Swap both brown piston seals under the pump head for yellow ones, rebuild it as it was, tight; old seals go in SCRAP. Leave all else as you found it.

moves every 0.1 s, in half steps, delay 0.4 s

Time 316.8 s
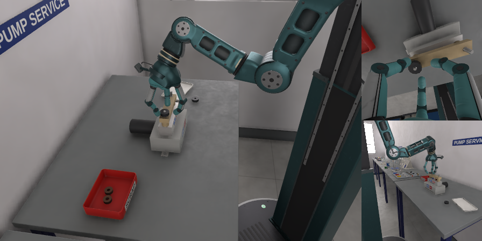C538 R483633439500600500584500554047t500465654i526515652m474515652e555594422

R486500436500484500500
R460500457500484500500t500495501
R447500490500486500500t500491502
R456502531500488500500t500491502
R474504556500488500500t500494502
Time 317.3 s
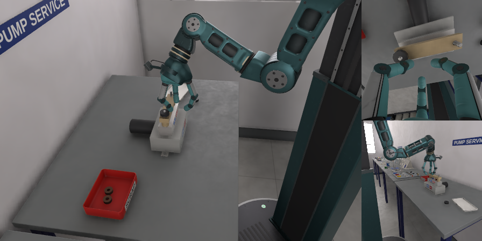C538 R490633440500600500578500562040t500475651i526515652m474515652e560596421

R501502561500490500500
R515500549500490500500t500503500
R490498520500488500500t500505499
R460500487500488500500t500505499
R472504448500492500500
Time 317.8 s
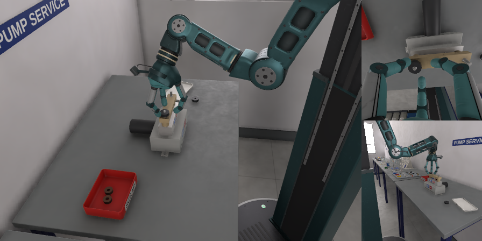C538 R481634440500600500569500572047t500464653i526515652m474515652e551593425

R506508426
R519506446
hold
R504498498500500500500
hold
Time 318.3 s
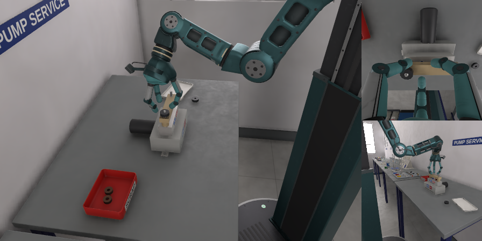C538 R478634442500600500563500578044t500469653i526515652m474515652e547591427

hold
R499498504500496500500
R504492511500492500500
R502492530500490500500
R501496548500490500500
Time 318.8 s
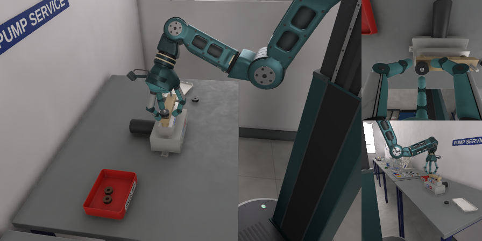C538 R481635435500600500562500578044t500470653i526515652m474515652e550593424

R510500556500490500500
R524502551500490500500
R541504522500488497500t500508498
R545502487501488498500t500506498
R533500454501488498500t500503499
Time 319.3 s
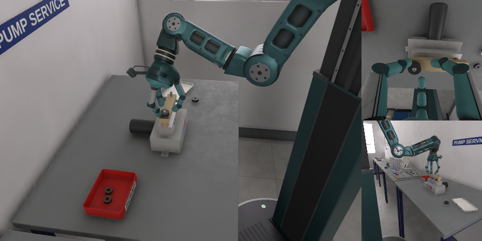C538 R481633440500600500557500582046t500466653i526515652m474515652e548592427

R506500439500488500500
R476500449500488500500t500496502
R455502473500490500500t500492503
R449502511500490500500t500491503
R456502544500490500500t500492502
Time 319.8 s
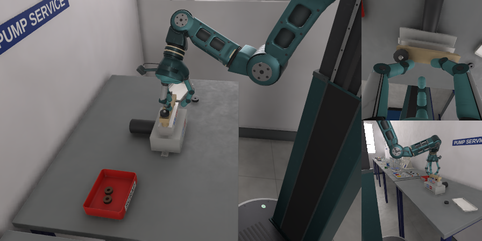C538 R488634443500600500549500587040t500475650i526515652m474515652e552593426

R476502560500490500500
R494500554500490500500t500503500
R484498518500490500500t500505499
R470498477500492500500t500505499
R495504444502494501500t500503499
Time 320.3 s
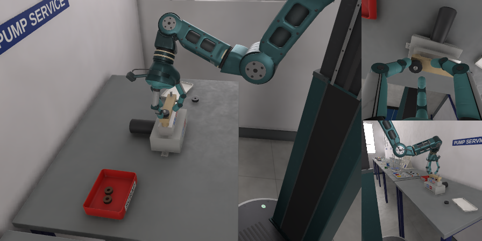C538 R480634440500600500539500592047t500465654i526515652m474515652e545590428

R531508433
R534508453
R516502482
hold
hold
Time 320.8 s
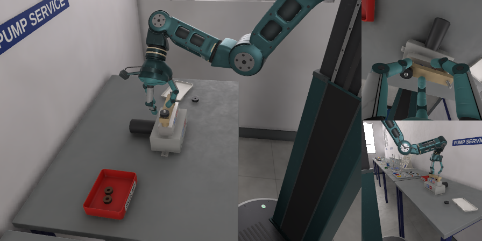C538 R476634441500600500532500595044t500469653i526515652m474515652e540588430

hold
hold
hold
R500498500
hold
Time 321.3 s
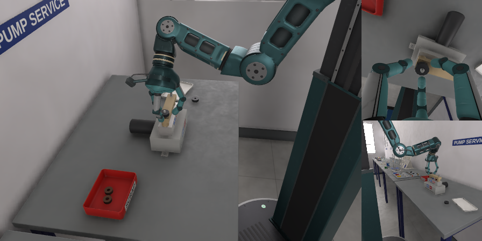C538 R481635435500600500532500595044t500470652i526515652m474515652e546591426

hold
hold
hold
Rt500505500i496498500m504498500
R500500500
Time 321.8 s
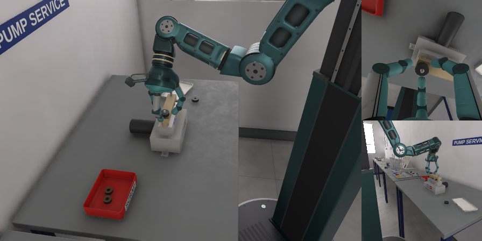C538 R480635435500600500532500595044t500470652i526515652m474515652e545591426

Rt500505500i496498500m504498500
Rt500505500i496498500m504498500
Rt500505500i496498500m504498500
Rt500505500i496498500m504498500
Rt500501500i496498500m504497500
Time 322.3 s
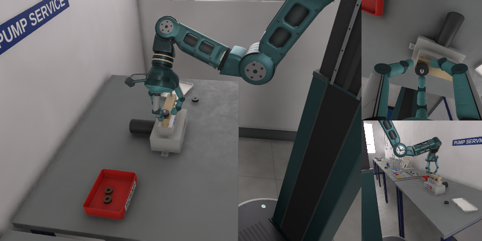C538 R480635435500600500532500595038t500473652i524514652m477513652e545591426

Ri496498500m501500500
Ri498499500
Rt500519491i480488488m522487487
Rt500531482i466480473m537479472
Rt500533479i464479469m538478468
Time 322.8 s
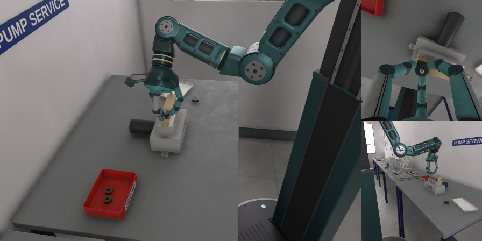C538 R480635435500600500532500595027t500478653i518511653m481511653e545591426

Rt500531481
hold
Rm537478469
hold
hold
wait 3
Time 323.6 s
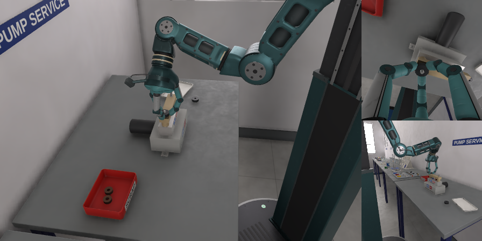C538 R480635435500600500532500595022t500481652i516509651m483510652e545591426

R500498500500518500500
R500498500500552500500
R502498501500576500500
R503498500500584500500
R503498500500586500500t500532479i463479468m540477466
R501498498500586500500t500536475i460477461m543475459
R501498498502586501500t500539471i457475455m546473453
R502498497502586501500t500540470i456475452m547473450
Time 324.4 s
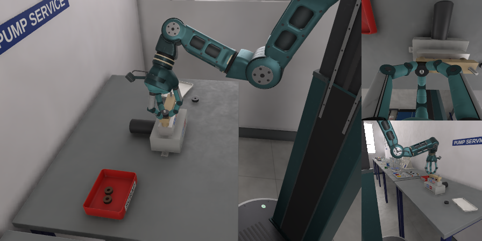C538 R480635435500600500566500575022t500481652i516509651m482510652e550593424

R502498497502566501500
R501498496500532500500
R501498496500510500500
hold
hold
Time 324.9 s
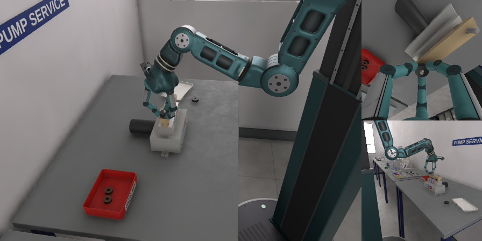C538 R480635435500600500600500507021t500482651i515509651m482510652e558595418

Rt500522488i473485481m529483480
Rt500501500i499500500m501500500
Rt500499500i501500500m499500500
Rt500499500m499500500
Rt500499499i500500499m499500499
R501500498t500498499i500500499m498501500
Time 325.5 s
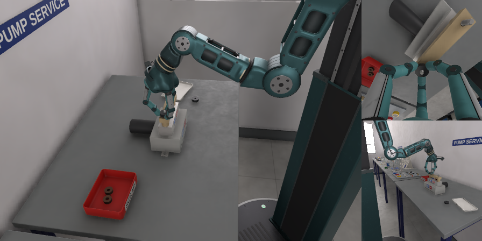C538 R480635435500600500600500498021t500482651i515509651m482510652e559596418

Rt500494500i504502500m496502500
Ri505503500
Rt500496501i505503500
hold
R500500500500480500500i501501500m499501500
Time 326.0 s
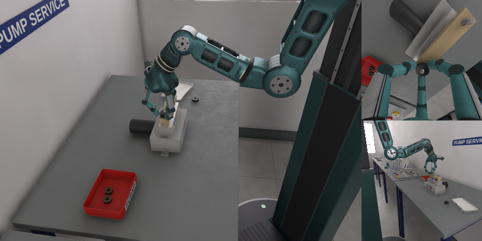C538 R480635435500600500600500499029t500478651i519511652m480512652e559596418

R500500500500448500500t500499500i500500501
R502500501500424500500
R502500501500416500500
R499500502500414500500
R497500500500414500500
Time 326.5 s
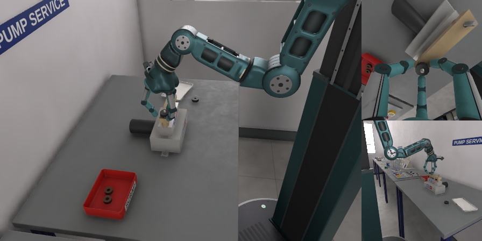C538 R480635434500600500600500509039t500473652i524514652m476514652e559596418

R497500500500416500500
R499498502498416499500
R500498500498434499500
R500500500499468502500
R500500500500492500500
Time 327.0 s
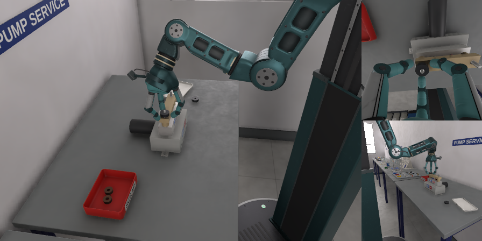C538 R480635434500600501565499576040t500472652i524514653m476514652e552593423

hold
hold
hold
hold
R502500501
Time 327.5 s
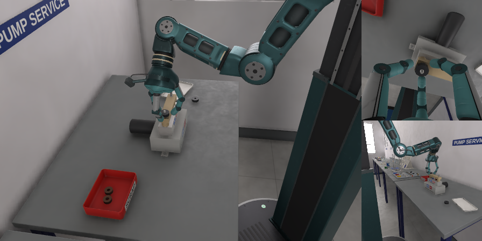C538 R480635435500600500532500595040t500472652i524514653m476514652e545591426

hold
hold
R500500500
hold
Rt500502500i497498500m502499500
Rt500504500i495497500m504498500
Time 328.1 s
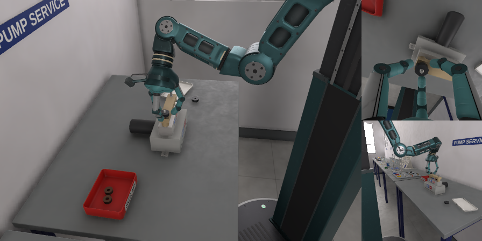C538 R480635435500600500532500595040t500472652i524514653m476514652e545591426

Rt500504500
Rt500504500i495497500m504498500
Rt500504500i495497500m504498500
Rt500504500i495497499m504498500
Rt500504500i500500499m504498500
Rt500507497i488493494m510494495
Rt500524486i468481477m530482478
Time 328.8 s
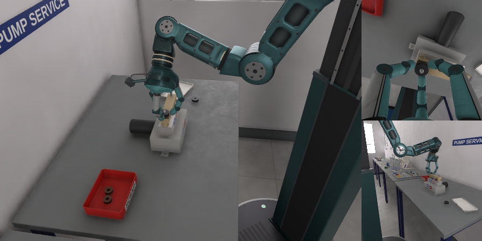C538 R480635435500600500532500595030t500477652i519511653m480512652e545591426

Rt500531480i460477467m538478468
Rm536479470
Rt500534477i459476462m539477464
Rt500530481i463479469m535480471
hold
Rt500533477i459476463m539477465
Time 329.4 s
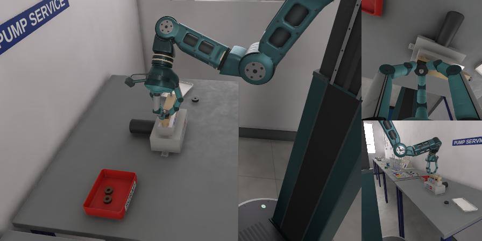C538 R480635435500600500532500595022t500480652i516509652m483510651e545591426

Rt500537473i456475456m542476458
R501498498500504500500t500540469i454473450m545474452
R501498498500534500500
R501498498500566500500
R501498498500582500500
R500498497500586500500
R500498497500586500500
R498498499500586500500
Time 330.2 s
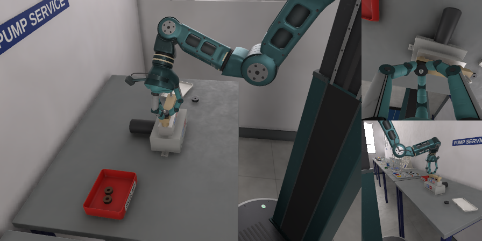C538 R480635435500600500547500588021t500481651i515509652m484509651e547591425

R498498499502588501500
R498498499502582501500
R496498499500552503500
R496498499502524501500i455474452m543474454
hold
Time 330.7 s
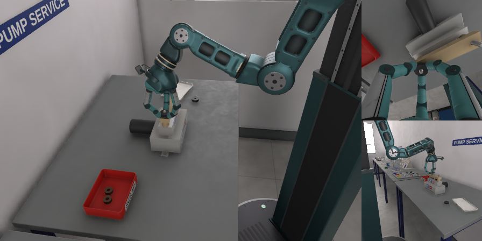C538 R481635435501600500595499530021t500481651i515509652m484509651e556595420

R494498501500504500500
hold
hold
Rt500533479i462477467m536478469
Rt500512494i485491492m514491492
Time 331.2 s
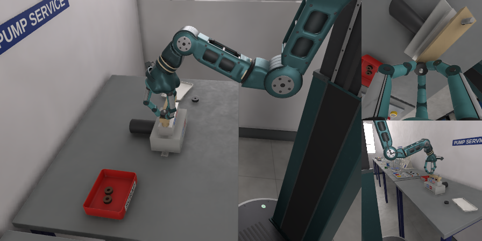C538 R481635435500600500600500501021t500480651i515509652m485509651e559596417

Rt500499500i500500501m500500501
Rt500499500i501500500m499500500
Rt500499499i501500499m499500499
Rt500498500i501500499m500500499
R499500502t500494500i505503499m496502499
Rt500494501i508504500m493504500
Ri507504500m493504500
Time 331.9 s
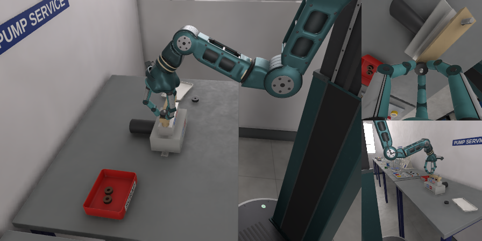C538 R481635435500600500600500500026t500478652i518510653m482510653e559596417

Ri503502501m496502501
R500498500
R500486500
R502472501
R506470505
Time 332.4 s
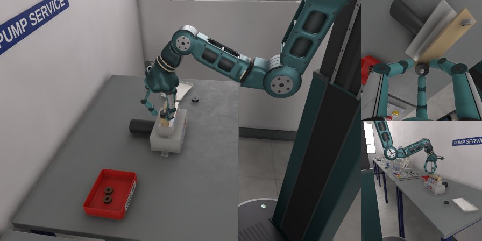C538 R480635435500600500600500499041t500472652i525514652m476514652e559596418

R516474512500502500500
R532484530
R549496548498502499500
R561510565498504499500
R567524577501506498500
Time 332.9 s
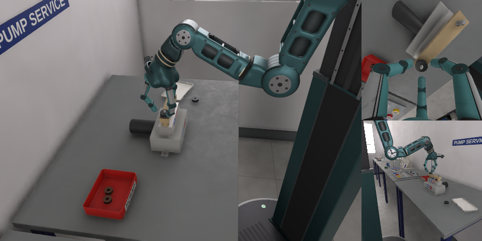C538 R481630435500600500600500499042t500471652i526515653m474515653e558595418

R564534584501506498500
R555542585500506500500
R547548587500506500500
R543552589501506498500
R533554591503506500500
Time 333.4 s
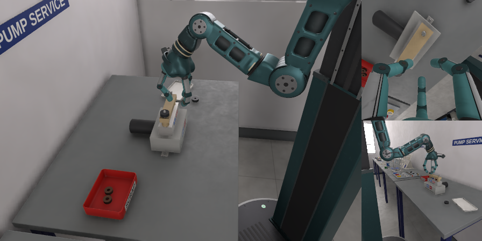C538 R494631449500600500600500496042t500471652i526515653m474515653e565597419

R525556592503506500500
R516558593502506501500
R509556593500506500500
R500550586
R491542577503504500500
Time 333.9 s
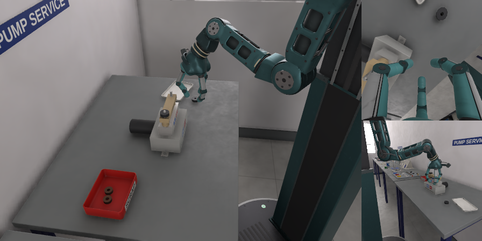C538 R506644472500600499600500490042t500471652i526515653m474515653e567597423

R489530557
R489516537
R494506518
R499502504500500500500
hold
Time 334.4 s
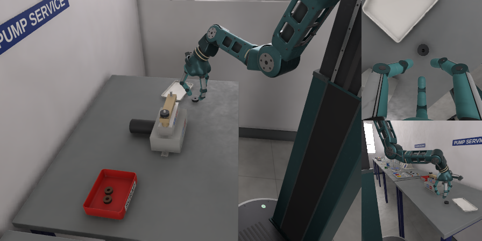C538 R508658496500600499599500486042t500471652i526515653m474515653e560592438

hold
R498508499
R497518500
R497524500
R500526500
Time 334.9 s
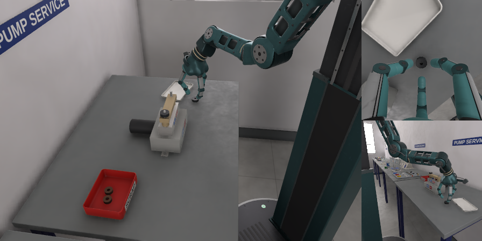C538 R506660501500600500599500485042t500471652i526515653m474515653e558590443

R501526498
R501520498
R500512500
hold
hold
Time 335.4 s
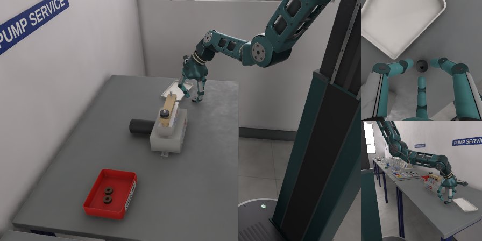C538 R506665501500600500599500485042t500471652i526515653m474515653e557589445

Ri500500499
Rt500502500i497498499m503499500
Rt500504500i495497500m504497500
Rt500504500i496498500m505497500
Rt500504500i496498500m505497500
Rt500504500i496497500m505497500
Rt500504500i496498500m505497500
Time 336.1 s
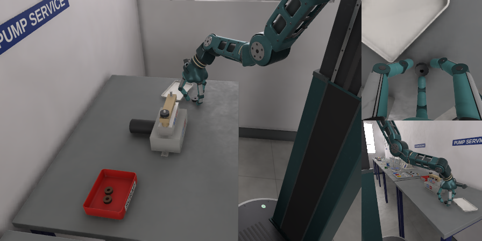C538 R506668501500600500599500485041t500472652i525514652m475515653e556589445

Rt500504500i496498500m505497500
Rt500501500i497498499m503498499
Rt500506497i491495495m509495495
Rt500511495i485491492m515491492
Rt500513494i484491491m516491491
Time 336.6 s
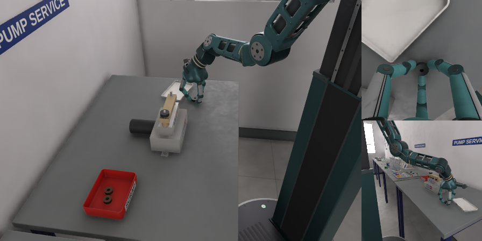C538 R506668501500600500599500485027t500478652i519511653m482510653e556589445

hold
Rt500511495
hold
hold
hold
R500498500
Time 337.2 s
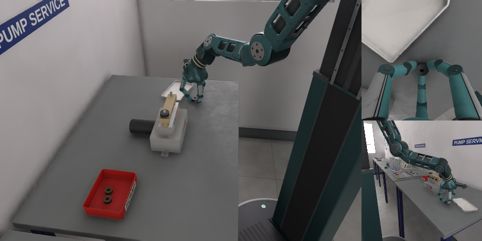C538 R506668501500600500599500485023t500480652i517510652m484509652e556589445

R500486500
R498474496500498500500
R494464485500490500500
R488456476500482500500
R484450468500474500500
R480448464500468500500
R478452463500464500500
R480454467498462499500
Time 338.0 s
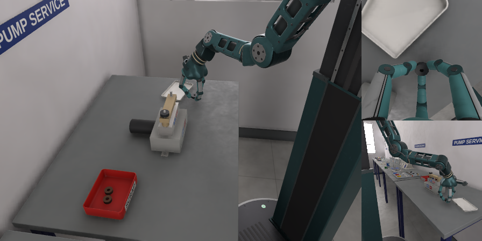C538 R505663500500600500599500488023t500480652i517510652m484509652e557590443

R482456468498462499500
R482458468500464500500
R483462467499464502500
R483462467497464500500
R482462468498462499500
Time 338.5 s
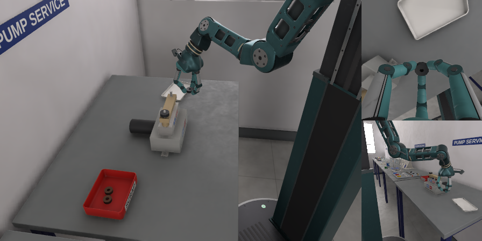C538 R501650491500600501598500518023t500480652i517510652m484509652e556591440

R480462467500462500500
R478462466500464500500
R478464463498464499500
R477464457498464499500
R474466455500464500500
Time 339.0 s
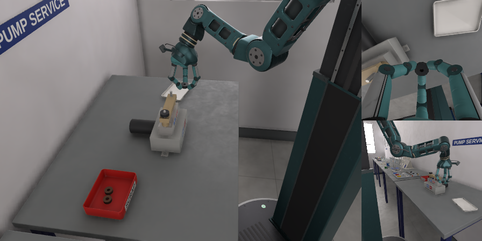C538 R496639482500600500587500550023t500480652i517510652m484509652e553590441

R472474451500468500500
R472484451498472499500
R476498459498478499500
R485508471500486500500
R494510485499494502500
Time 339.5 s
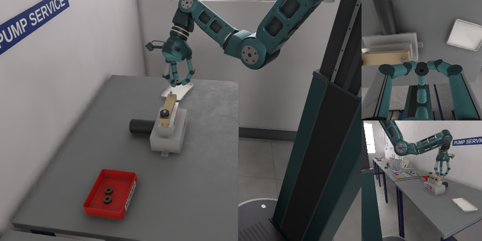C538 R490629472500600501565500576023t500480652i517510652m484509652e547588440

hold
hold
hold
R500504500
R500510500
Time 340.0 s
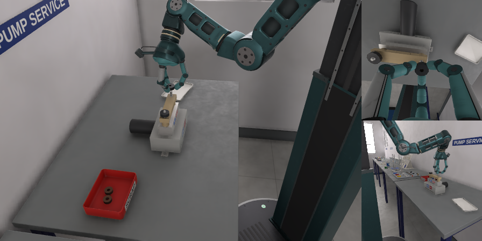C538 R484629462500600501551500586023t500480652i517510652m484509652e544587438

R503516500
R503516500i485490492
R500518500i485490492
R500516500500506500500i485490492
R500510500500534500500i485490492
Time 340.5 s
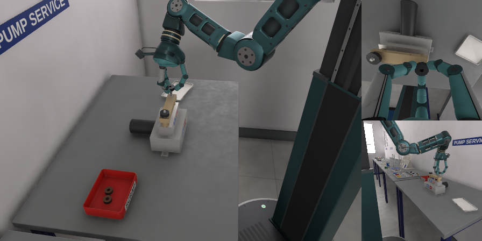C538 R485630462500600500551500586023t500480652i517510652m484509652e544587438

R500504500500566500500i485490492
R500500500500580500500i485490492
R499500502500584500500i485490492
R499500502500584500500i485490492
R499500502502584501500i485490492
